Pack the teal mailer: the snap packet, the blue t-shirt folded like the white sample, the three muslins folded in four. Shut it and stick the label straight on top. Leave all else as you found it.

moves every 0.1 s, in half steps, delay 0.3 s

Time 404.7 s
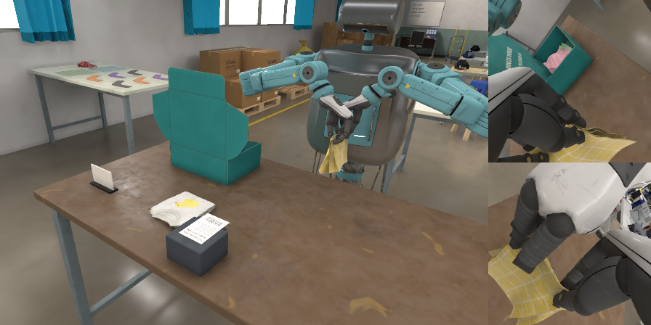C525 R574591496492599488582500443000t513535625i517550625m504550625e509561564 L585591511492599488584500445000t513463625i523452625m504449626e669563471

hold
L501500502
hold
hold
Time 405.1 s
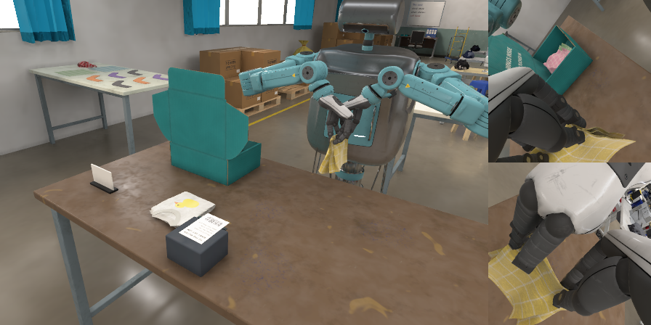C525 R574591496492599489582500443000t513535625i517550625m504550625e509561564 L585591511492599488584500445000t513463625i523452625m504449626e669563471

hold
hold
hold
hold
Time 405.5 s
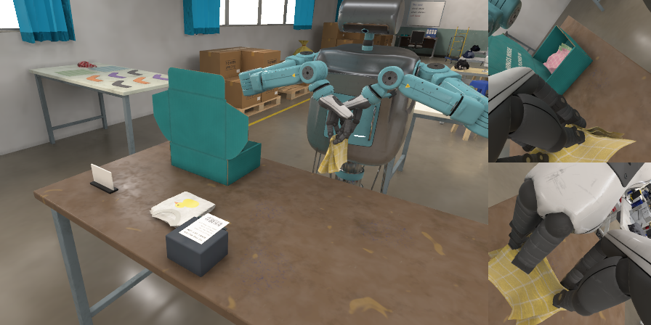C525 R574591496492599489582500443000t513535625i517550625m504550625e509561564 L585591511492599488584500445000t513463625i523452625m504449626e669563471

hold
hold
hold
B500499500
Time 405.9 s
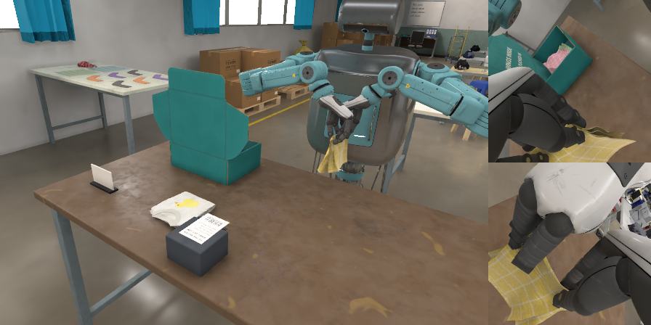C525 R574591496492599489582500443000t513535625i517550625m504550625e509561564 L585591511492599488584500445000t513463625i523452625m504449626e669563471

B500493500
B500483500
B500473500
B500464500
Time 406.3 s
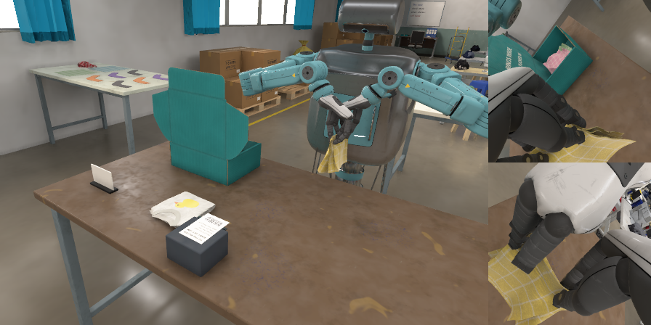C525 R574591496492599489582500443000t513535625i517550625m504550625e509561564 L585591511492599488584500445000t513463625i523452625m504449626e669563471

B500457500
B500450500
B500444500
B500439500
